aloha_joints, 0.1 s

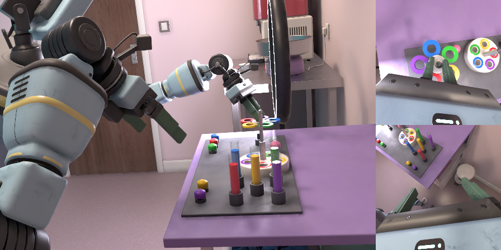R joints 98 44 -32 131 -91 99 27, 428 -153 278, 39 47 -79, 77 -64 0, 110. L joints 60 66 -11 87 -103 77 -17, 572 532 113, 55 -19 -81, -33 -94 0, 21. Torso joints 403. Camera 641 -867 482, -21 94 -26, 98 19 -11
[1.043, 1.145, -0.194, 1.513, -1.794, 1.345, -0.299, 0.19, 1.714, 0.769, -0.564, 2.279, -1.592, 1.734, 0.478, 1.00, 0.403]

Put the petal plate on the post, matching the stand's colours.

[1.066, 1.129, -0.196, 1.599, -1.920, 1.374, -0.058, 0.13, 1.713, 0.769, -0.564, 2.279, -1.592, 1.733, 0.478, 1.00, 0.404]
